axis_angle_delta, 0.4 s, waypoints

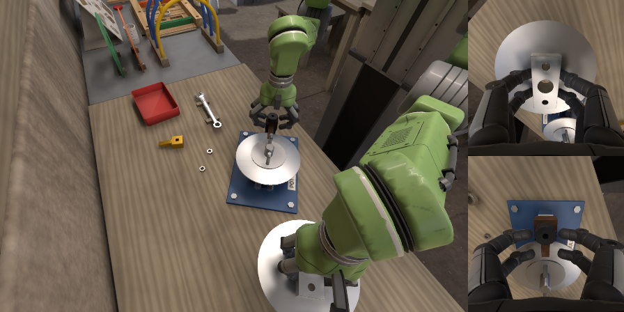R 295 -46 914, 0 0 -100, -80 60 0, 37, tips 18 -26 131, 18 26 131, -18 26 131, -18 -26 131. L 474 317 975, 0 -1 -100, 78 -62 0, 35, tips 19 24 146, 18 -26 146, -18 -26 146, -18 25 146. Base. Camera 631 332 1416, -29 -52 -80, -88 48 0

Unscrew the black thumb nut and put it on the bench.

right position: 0.7 -1.5 0.0; rotation: 0.00 -0.01 -1.00 54.5; gripper: 3.7; thumb: 0.0 0.0 0.0; index: 0.0 0.0 0.0; middle: 0.0 0.0 0.0; ring: 0.0 0.0 0.0
left position: 0.0 0.0 0.3; gripper: 2.0; thumb: 0.0 -3.7 -2.0; index: 0.0 5.2 -3.4; middle: 0.0 5.2 -3.4; ring: 0.0 -5.1 -3.3
base: 0.0 0.0 0.0
